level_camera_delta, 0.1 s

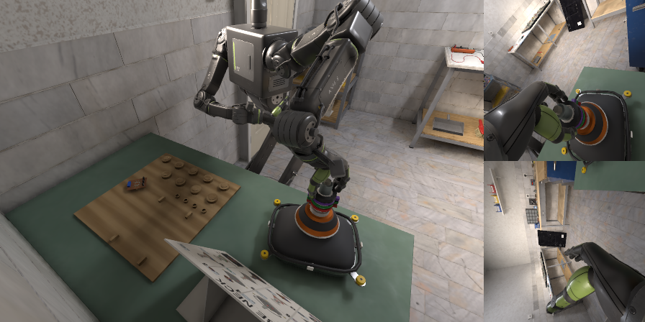R 203 406 835, 85 -34 40, 53 59 -61, 96, tips 15 -12 123, 21 106 124, 4 106 125, -13 107 122, -28 104 102. L 195 412 397, 0 100 1, -92 0 -39, 55, tips 15 -11 125, 23 -83 126, 6 -80 126, -10 -40 66, -21 -39 60. Base. Camera 650, -2 62 78, 100 3 0

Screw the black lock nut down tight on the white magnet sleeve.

R500500500t500500500 L500500500500500500485t500498500i500506500m500502499r500500500l500500500 B500500500
